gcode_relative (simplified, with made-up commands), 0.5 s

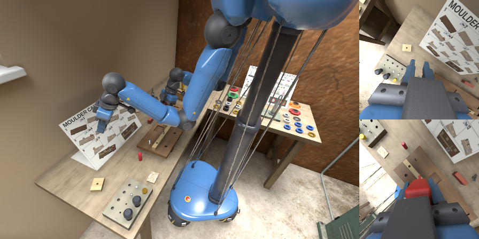R 332 120 237, 18 30 -94, 87 -50 1, 47. L 451 441 322, 34 15 -93, 40 -92 0, 23. Base. Camera -20 810 814, 26 -73 -63, -92 -40 8

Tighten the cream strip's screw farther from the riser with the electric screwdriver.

T1 G91 G1 X0.0 Y-0.8 Z8.1 A0.0 B0.0 C0.0 S38.3
